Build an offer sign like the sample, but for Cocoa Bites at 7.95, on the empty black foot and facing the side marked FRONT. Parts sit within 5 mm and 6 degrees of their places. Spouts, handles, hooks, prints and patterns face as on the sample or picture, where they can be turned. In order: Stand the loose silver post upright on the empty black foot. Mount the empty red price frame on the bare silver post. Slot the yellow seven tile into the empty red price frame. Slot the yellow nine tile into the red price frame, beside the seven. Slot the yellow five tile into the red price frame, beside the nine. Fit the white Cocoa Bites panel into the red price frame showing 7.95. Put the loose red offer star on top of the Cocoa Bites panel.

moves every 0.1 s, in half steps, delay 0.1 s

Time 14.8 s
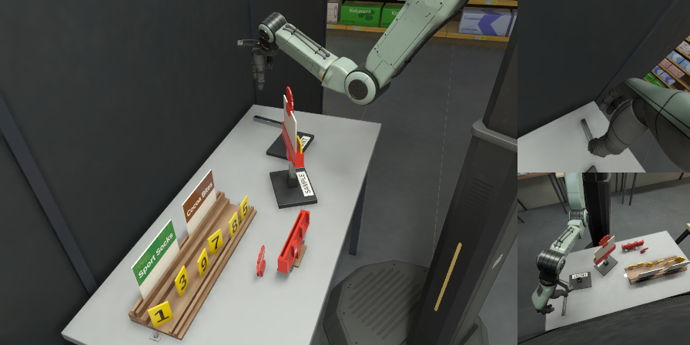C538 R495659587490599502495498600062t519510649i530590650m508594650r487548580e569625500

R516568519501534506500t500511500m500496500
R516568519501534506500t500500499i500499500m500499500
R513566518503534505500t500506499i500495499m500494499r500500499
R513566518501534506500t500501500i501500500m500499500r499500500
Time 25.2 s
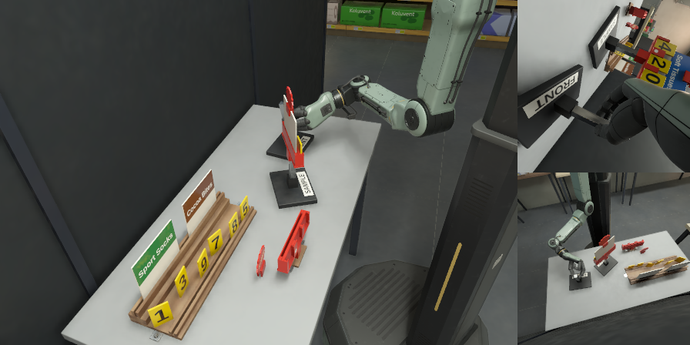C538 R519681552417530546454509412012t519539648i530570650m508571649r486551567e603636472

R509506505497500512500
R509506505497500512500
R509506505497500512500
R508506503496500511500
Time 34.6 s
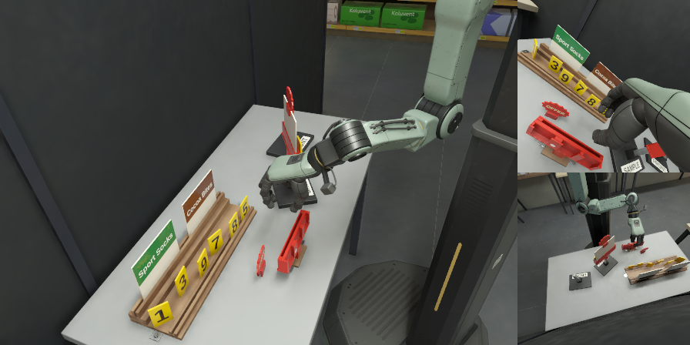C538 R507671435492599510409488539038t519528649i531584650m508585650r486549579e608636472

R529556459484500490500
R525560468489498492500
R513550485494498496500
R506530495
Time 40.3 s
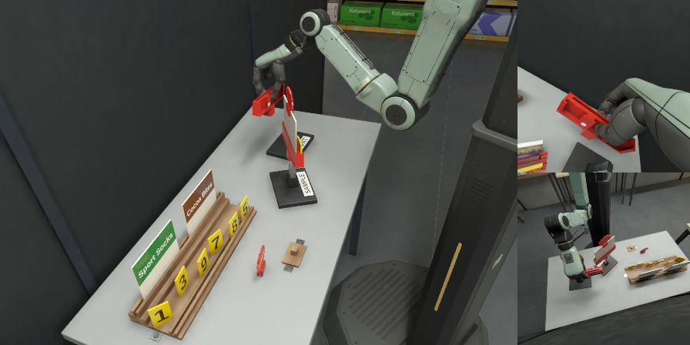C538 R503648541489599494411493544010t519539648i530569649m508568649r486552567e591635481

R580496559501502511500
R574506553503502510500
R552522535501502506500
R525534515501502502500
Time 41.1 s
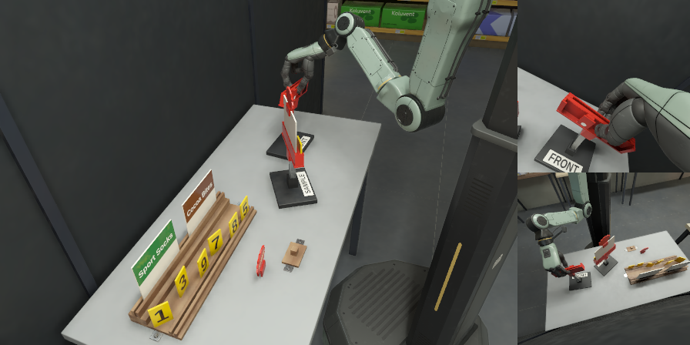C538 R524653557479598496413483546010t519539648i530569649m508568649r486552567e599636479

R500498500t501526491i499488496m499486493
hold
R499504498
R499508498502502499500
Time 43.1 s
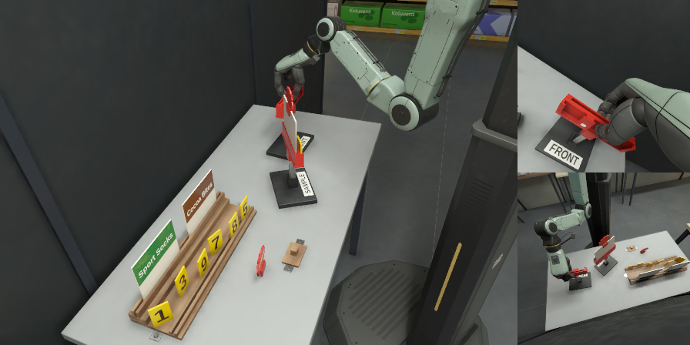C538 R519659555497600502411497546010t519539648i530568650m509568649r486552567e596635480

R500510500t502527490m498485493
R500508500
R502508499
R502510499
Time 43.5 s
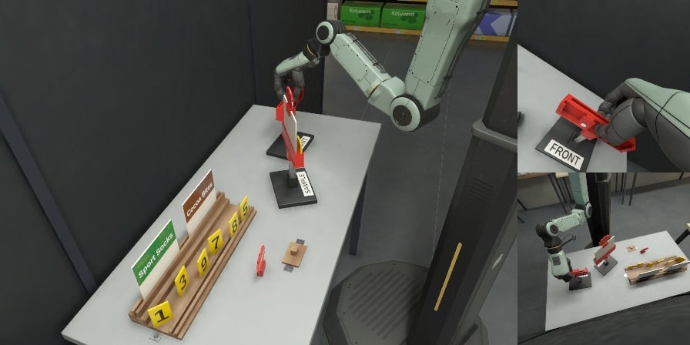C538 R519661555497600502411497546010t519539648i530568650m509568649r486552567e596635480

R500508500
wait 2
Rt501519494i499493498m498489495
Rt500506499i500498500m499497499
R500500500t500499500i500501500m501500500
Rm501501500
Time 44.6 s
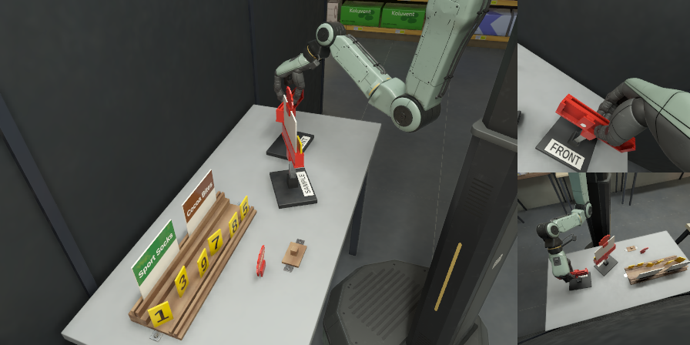C538 R519662555497600501411497546015t519536648i531570650m510570650r486552567e596636479

R481446487m499509500r500497507
R462444472499502498500t501498500m499506500r500497508
R441460455498502496500t501501500m499501500r500499507
R427480440498504496500r500500505
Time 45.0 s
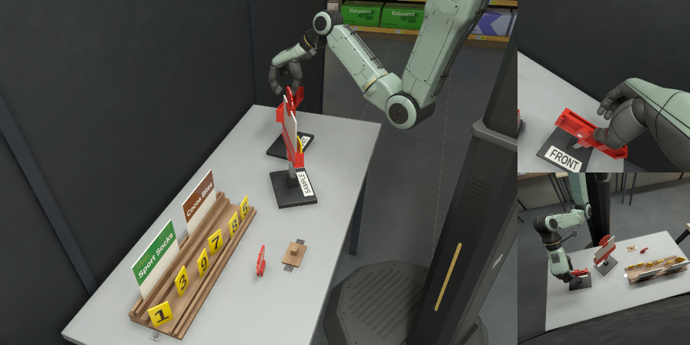C538 R515652552498600502412497547029t519531648i531579650m509579650r486548574e593635482

R426492429
R430496423500504500500t500501500r500500502
R436500418500504500500
R445504413499504498500
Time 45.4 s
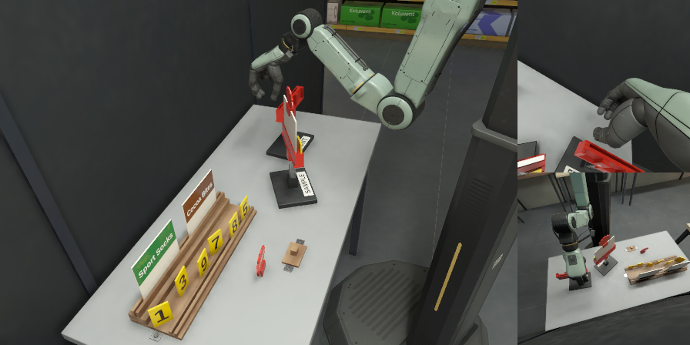C538 R499649537500600501413499550027t520533648i531579650m509579650r486548579e587634481

R450508409499504498500
R455514406500504500500
R463518405501504502500
R471520403501504502500
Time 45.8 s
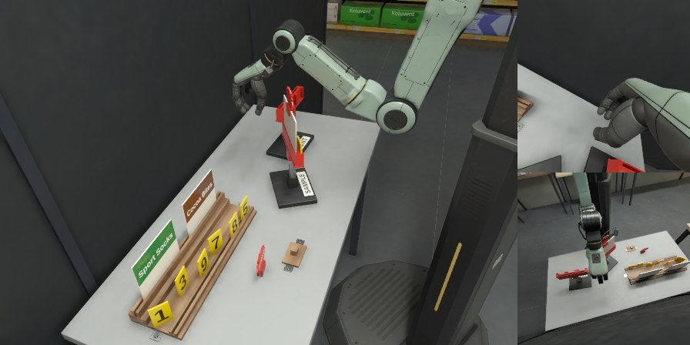C538 R487651517501600502415500553027t520533648i531579650m509579650r486548579e585634476

R476524403499504503500
R477526402499504503500
R480528403
R482530402499502503500
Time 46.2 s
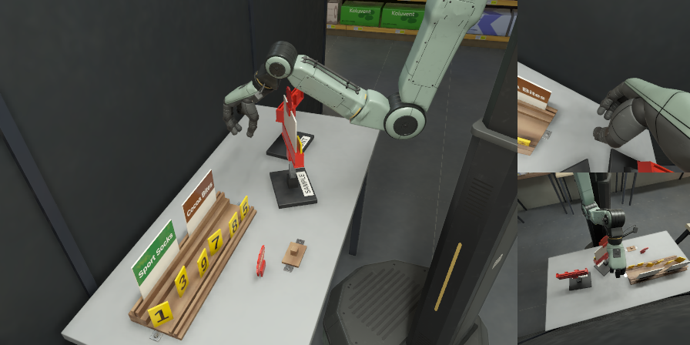C538 R481656495500600503417499556027t520533648i531579650m509579650r486548579e586635471

R482530402499504503500
R483530404499504503500
R481532405501504502500
R480534403501504502500
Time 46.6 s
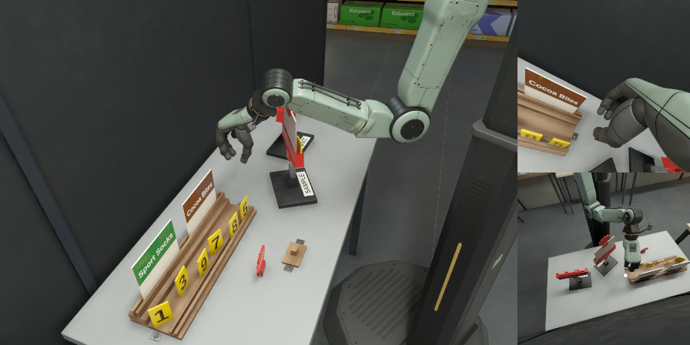C538 R477663473498600503419497558027t520533648i531579650m509579650r486548579e586635466

R477536405
R471536407501502502500
R466536410499504503500
R460536413500504504500
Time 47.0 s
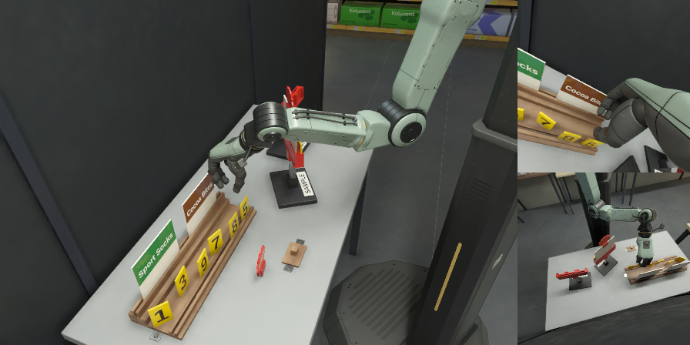C538 R471671452498600505420495560027t520533648i531579650m509579650r486548579e580633460

R458540422500504504500
R461544432497504504500
R475546457
R489544481498502501500
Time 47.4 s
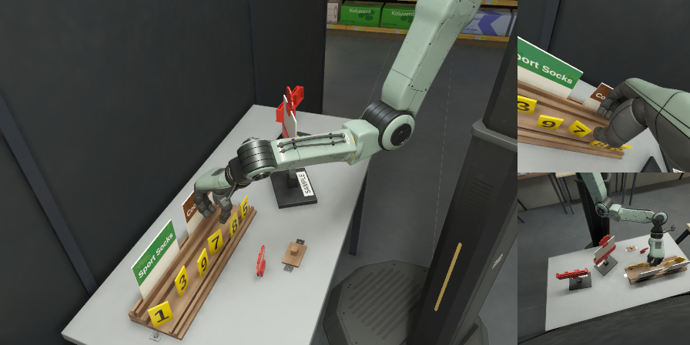C538 R462680434495600505423493563027t520533648i531579650m509579650r486548579e569629452

R496528497
hold
hold
hold
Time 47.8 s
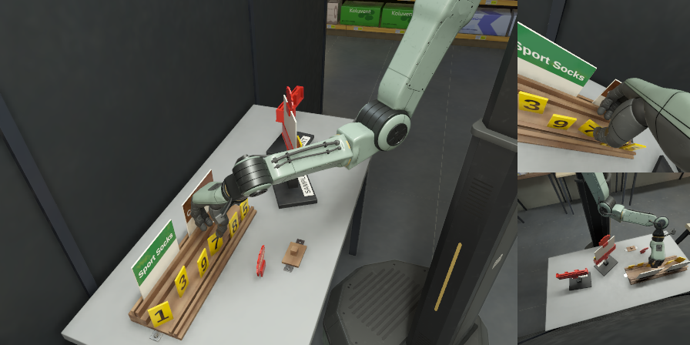C538 R461686432495600505423493564027t520533648i531579650m509579650r486548579e567628450

R500514500t500501500i500499500m500498500
R500528500t500504500i500495500m500495500
R500532500m500495500
R500530500t500504500i500495500m500495500
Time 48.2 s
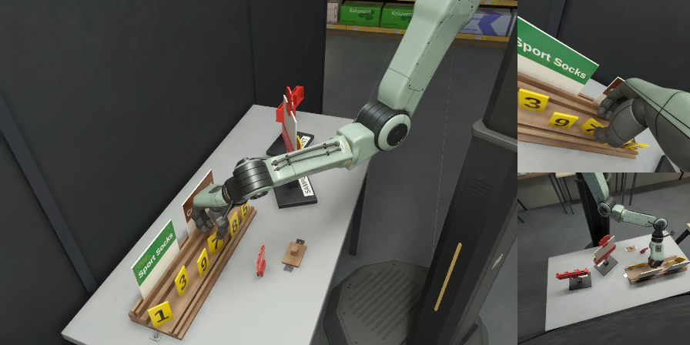C538 R461689432495600504423493564024t520534648i531578650m509577650r486548579e567628450

R502518499t500503500i500495500m500495500
Rt500503500i500495500m500495500
Rt500503500i500495500m500494500
Rt500504500i500495500m500494500
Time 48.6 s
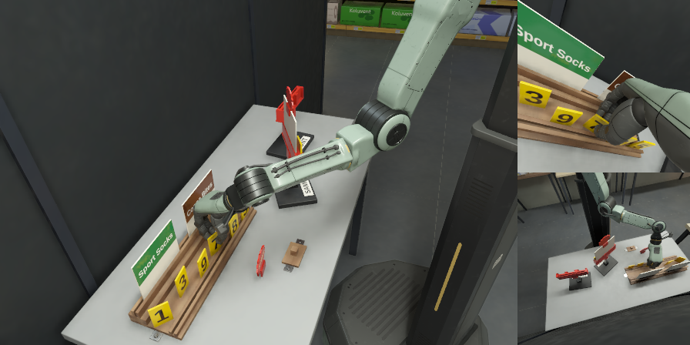C538 R461694431495600504423493564013t520539648i531571650m509571650r486548579e567627450

Rt500504500i500495500m500494500
Rt499504500i500495500m500495500
Rt499504500i500495500
Rt500503499i500498499m499498499
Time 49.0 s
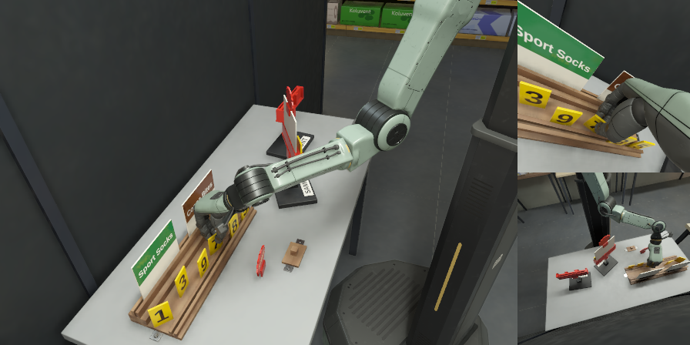C538 R461693431495600504423493564003t520542649i531565650m509564650r486548579e567628450

Rt501512496i499495497m499494496r500500498
Rt502520493i498492496m499491495r500500496
Rt503522492i497490496m499490494
Rm499489495r500500496
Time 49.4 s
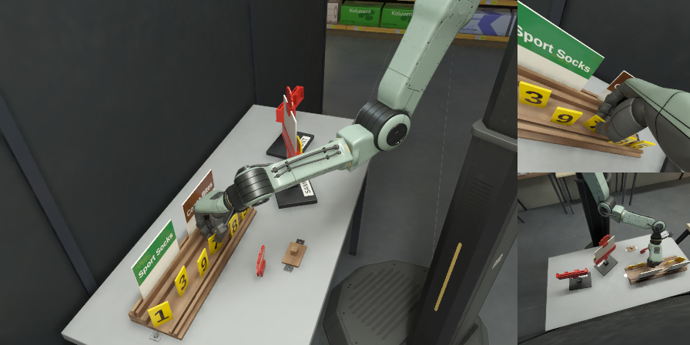C538 R461693431495600504423493564000t520544648i531564649m508563650r486548578e567628450

R500496500i497489496r500500497
R500478500r500501497
R501456502r500501497
R500438504500498500500
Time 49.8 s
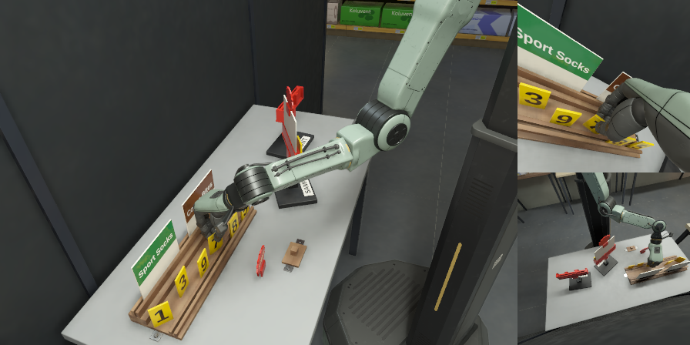C538 R461691431495600504423493564000t520545648i530563650m509562650r486549573e567628450

R501430511t502521492r500501497
R503430530502500499500
R504432554504498498500r500501497
R508442576503496496500
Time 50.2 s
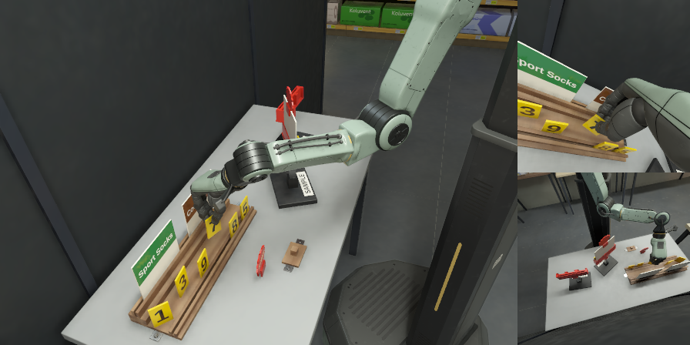C538 R461677435494600505423493563000t520545648i530563650m509562650r486550570e568629452

R512450590503496496500
R515456597505498496500r500501499
R517456596505496497500
R521458594507496497500
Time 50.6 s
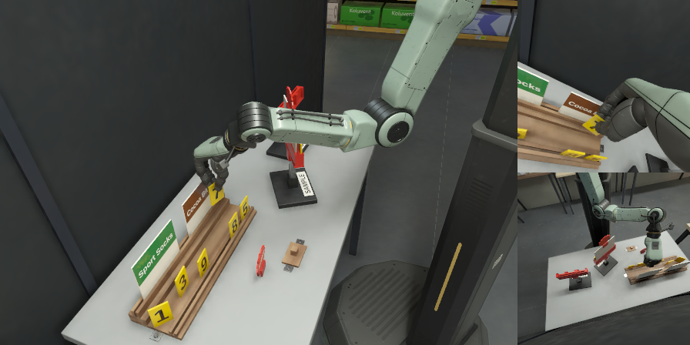C538 R464665454497600507421493561000t520545648i530563650m509562650r486551568e572631459

R525460594506496495500
R530462594505496496500
R533462593505496497500
R538464593505496497500
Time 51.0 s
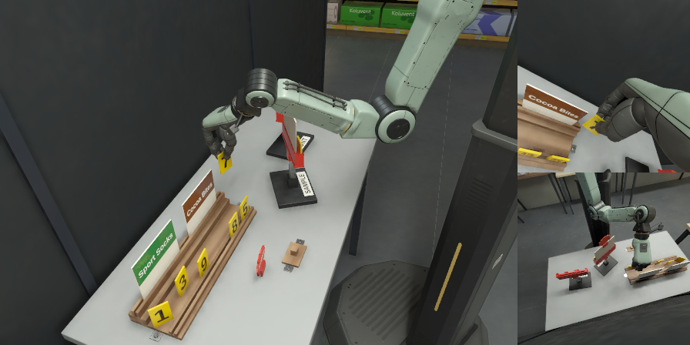C538 R469655475499599510418494557000t520545648i530563650m509562650r486551567e576632465

R540466592505498496500
R543468590506498495500
R547470588507496497500
R552472586507496497500
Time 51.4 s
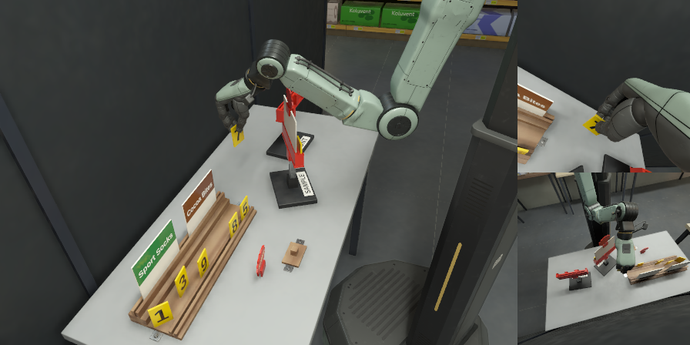C538 R478648496501599513417494555000t520545648i530563650m509562650r486551567e581634470

R557474586505496496500
R560474584505496496500
R563476581506496495500
R567480579506496495500
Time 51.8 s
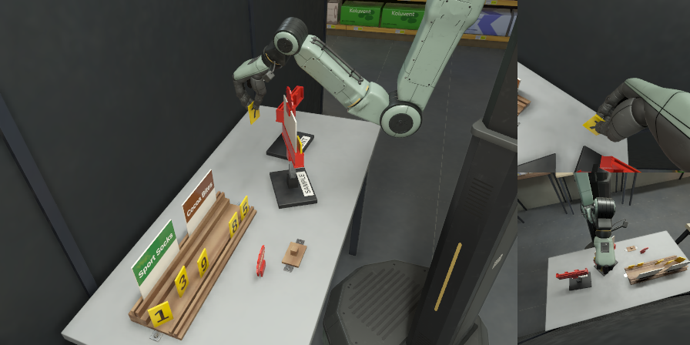C538 R491641515503599517415494552000t520545648i530563650m509562650r486551567e586635474

R568484578505496496500
R569490571505496496500
R565502562505498497500
R544522541505500497500
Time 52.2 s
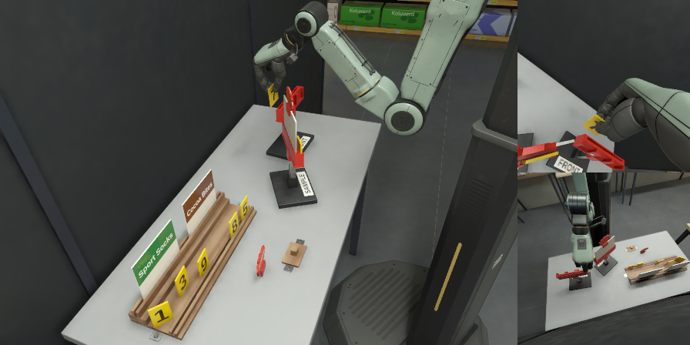C538 R507638532505598520412495548000t520545648i530563650m509562650r486551567e591635476

R520534519i499490496m498489494
R507526505
hold
hold
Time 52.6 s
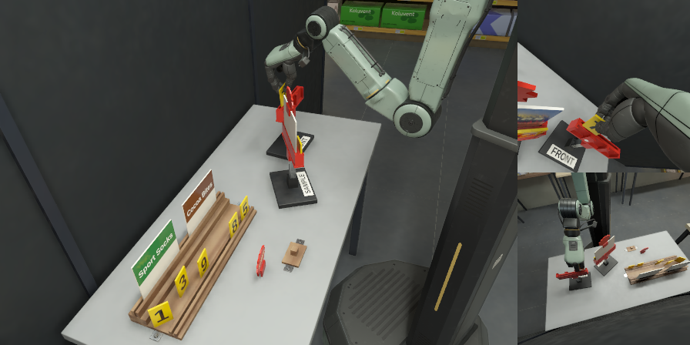C538 R513643538506597523412494548000t520545648i531563650m509562650r486551567e596636474

hold
R500500500500498500500
R501500497501492497500
R505500496503490496500
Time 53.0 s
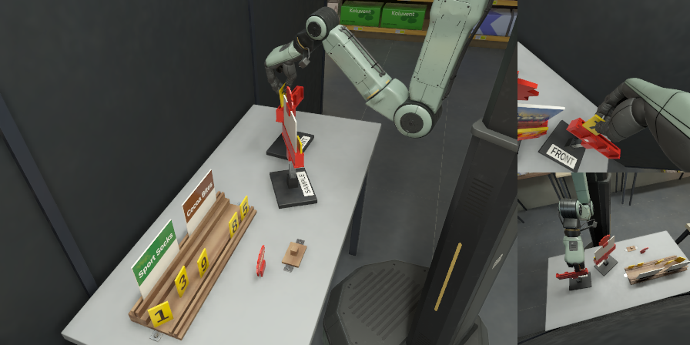C538 R513643538506597523412495547000t520545648i532563650m509562650r486551567e597636474

R503504496503492496500
R502508499
R500510500500500500500
R498510501
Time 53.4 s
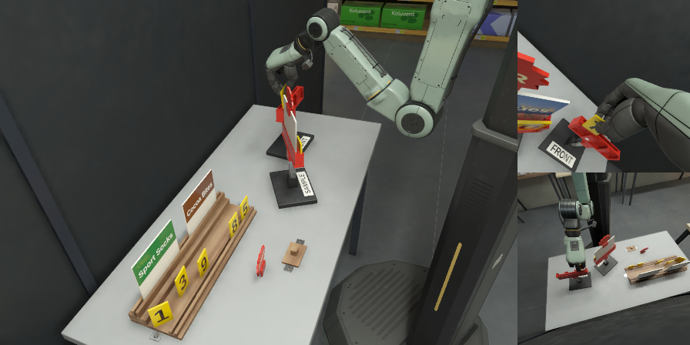C538 R514644538507597525409496542000t520545648i532563650m509562650r486551567e597636473

R496506502
R496502500
R496500495498500501500t503522492i497491496
R495502494496500502500
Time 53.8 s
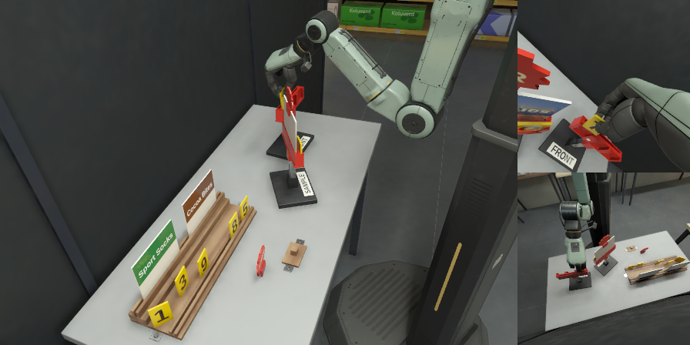C538 R513646538507597524410496542000t520545648i532563650m509562650r486551567e598636473

R497504499493498503500
R503504505487496506500
R505506511486496509500
R505506511486498509500
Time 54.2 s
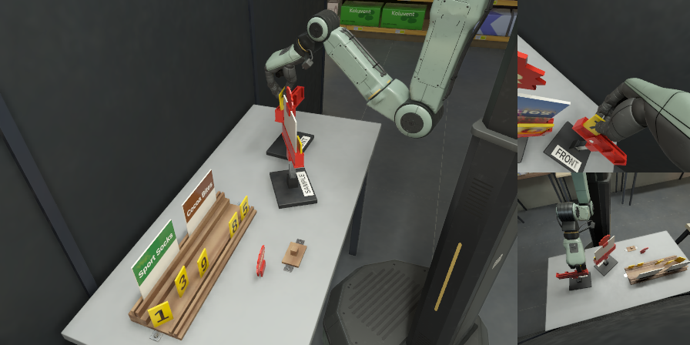C538 R513647538503598518409495541000t520545648i531563650m509562650r486551567e597636474

R507506510486500507500
R504506509487500506500
R503510505491500504500
R502510504495502503500
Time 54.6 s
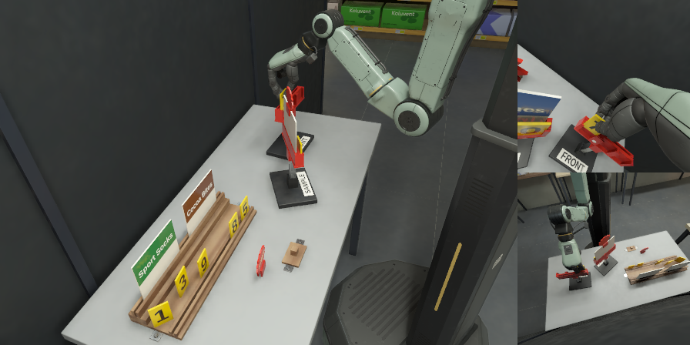C538 R513648539498600508409495541000t520545648i531564650m509562650r486551567e597636475

R504510503495504503500
R504510503
R501512502
R498512501
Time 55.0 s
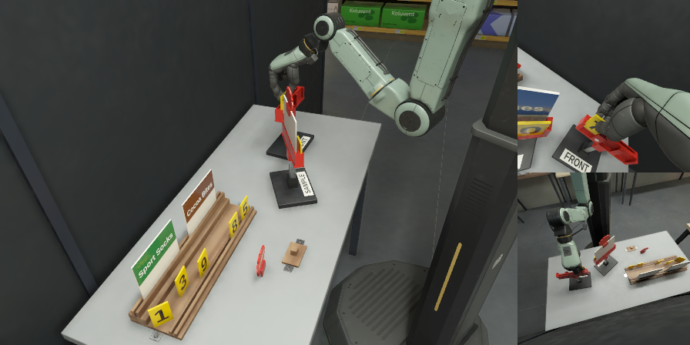C538 R514651540496600505410495543000t520545648i531564650m509562650r486551567e598636475

R498510501
R500510500499502498500
R500510500
R500510500
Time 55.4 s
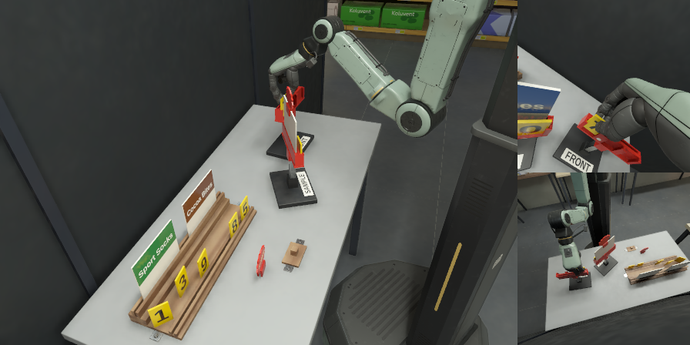C538 R514653540497600504410496544000t520545648i531564650m509562650r486551567e598636474

R500510500
R498510501
R500508500
hold
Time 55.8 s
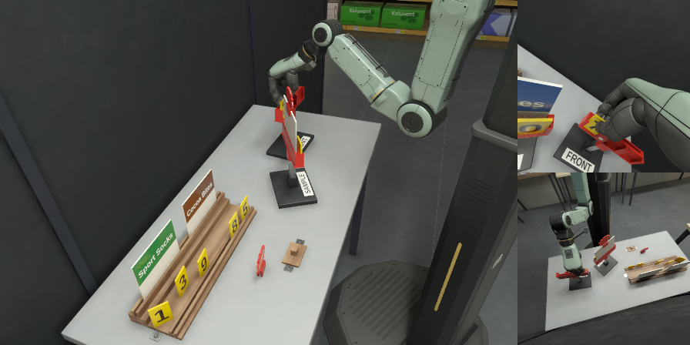C538 R513655540497600504410495544000t520545648i531564650m509562650r486551567e599636474

R500502500500502500500
hold
hold
R501500502t503517494i498492497m498491495
Rt501507498i499497499m499496498
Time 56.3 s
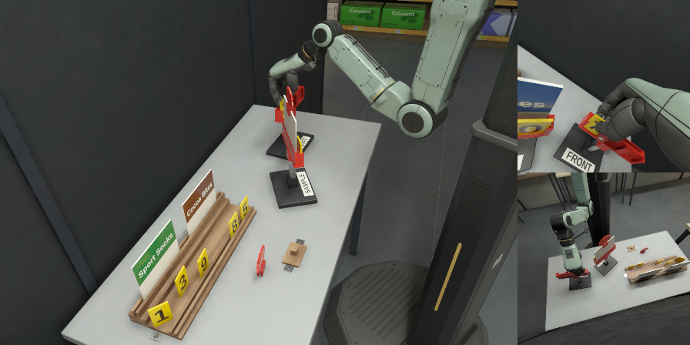C538 R513655540497600504410495544000t520545648i531563650m509562650r486551567e599636473

R500498500t500499500i500501500m501500500
Rm501501500
Ri500501500
R500496500t500500499i500501500m500501500
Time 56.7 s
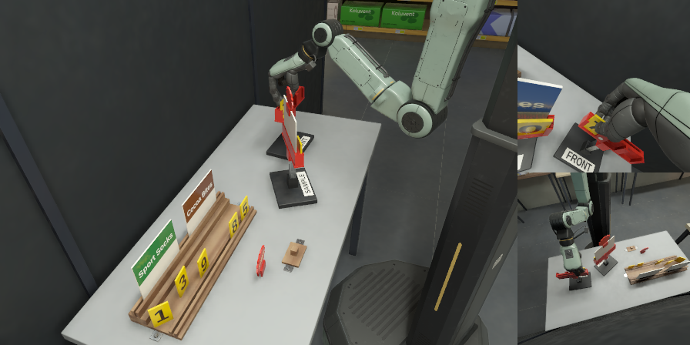C538 R514655540497600504411495544002t520543649i531565650m509564650r486551567e599636474

R500478500t500498500i500503500m500503500
R497458499t500493500i500508500m500508500r500499503
R478446491500498500500t500490500i500510500m499513499r500498507
R454444478497498499500t500491500i500510500m499512499r500497508
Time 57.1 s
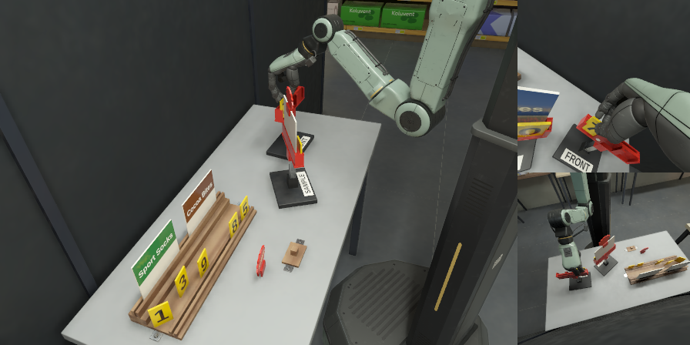C538 R513650540497600504411495544008t520541648i531568650m509567650r486551568e597636475

R431460462496498497500t500495500r500498508
R419480446498496496500t500499500m500503500r500499505
R421494432499496498500t500501500r500500504
R431502420497496499500
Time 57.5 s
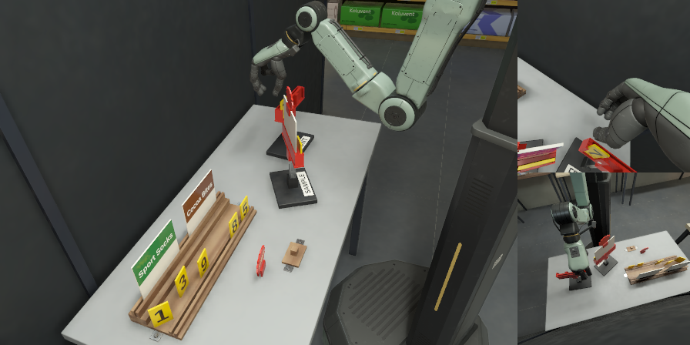C538 R500642532499600503410498543027t520532648i531578650m508579649r486548578e587634481

R444512411
R454522409498498501500
R462530407498496501500
R466534405499496503500
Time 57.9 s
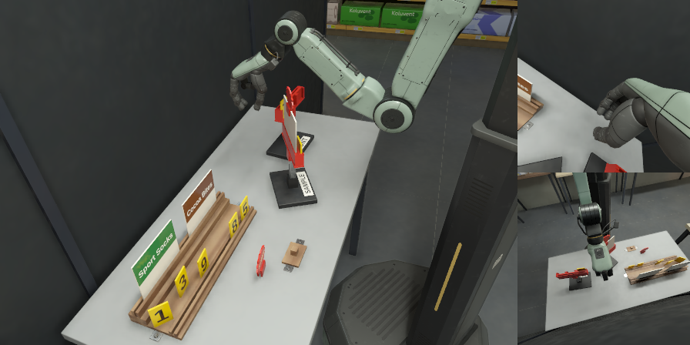C538 R486644513500600502409499541026t520533648i531578650m508579649r486548580e583634477

R469536404499496503500
R472536405499496503500
R470534406499496503500
R469534404498496501500
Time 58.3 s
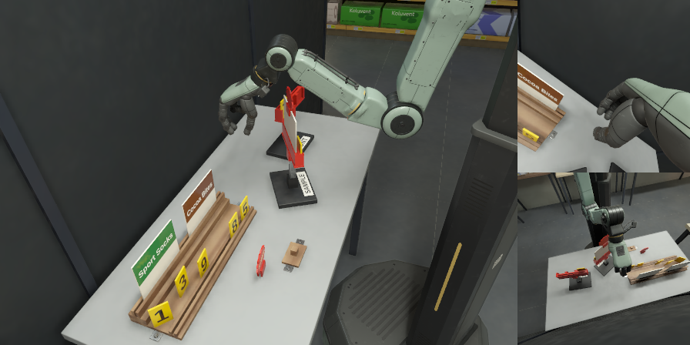C538 R479652491499600502408498538026t520533648i531578650m508579649r486548580e585635471

R469532404498496501500
R471530403499496503500
R473530402499496503500
R473530402499496503500
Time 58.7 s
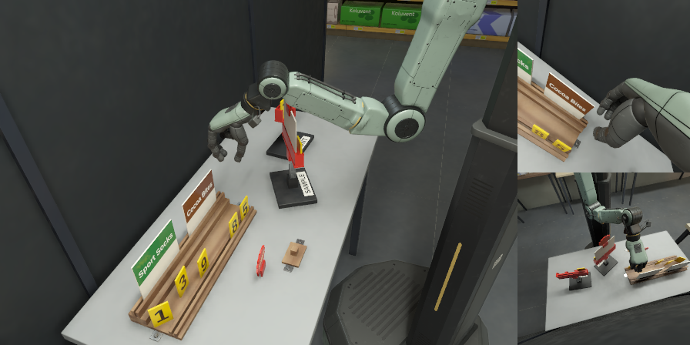C538 R472660470498600502407498536026t520533648i531578650m508579649r486548580e583634467

R476530403499496503500
R476530403499496503500
R475534401499496503500
R474536404500496504500
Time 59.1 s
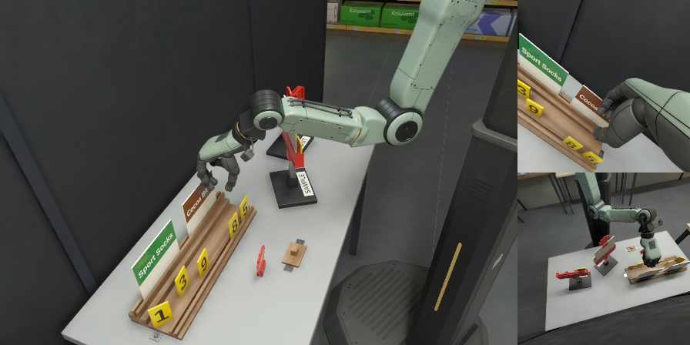C538 R466667447497600503406496533026t520533648i531578650m508579649r486548580e578633462

R470534406
R467534407499498503500
R466540414497496504500
R468544424
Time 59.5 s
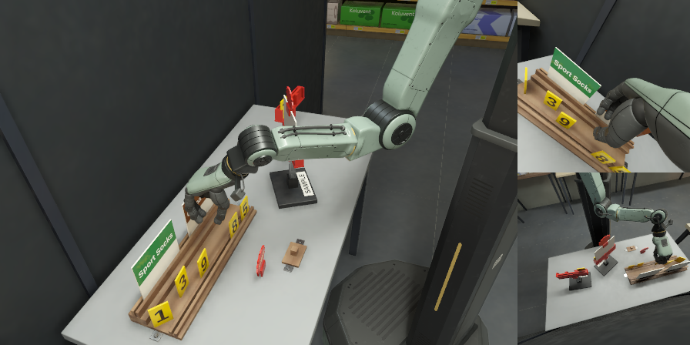C538 R459675426495600503405494531026t520533648i531578650m508579649r486548580e570630454

R480546450
R491544476
R498528496
hold
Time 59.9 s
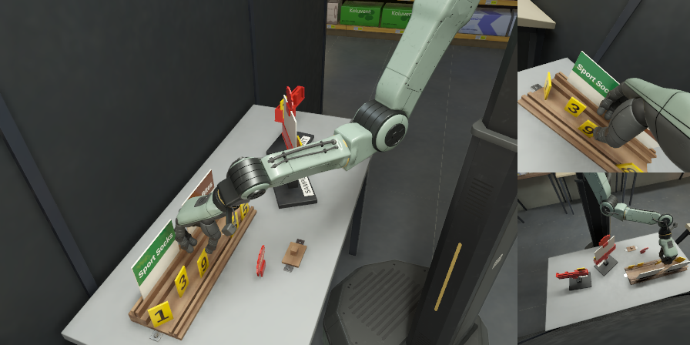C538 R454685414494600502405494530026t520533648i531578650m508579649r486548580e564626448

hold
hold
R498514501t500501500i500498500m500499500
R498528501t500504500i500495500m500496500
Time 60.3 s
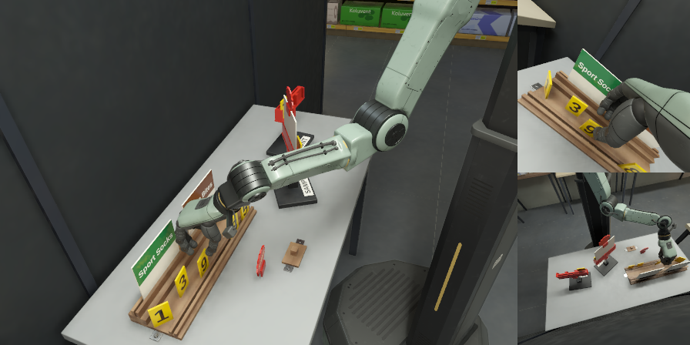C538 R455686414494600502405493530026t520533648i531578650m508579649r486548580e565626448

R498534501
R498532501t500504500i499495500m500496500
R500518500t499503500i499495500m500496500
Rt499503500i500495500m500496500
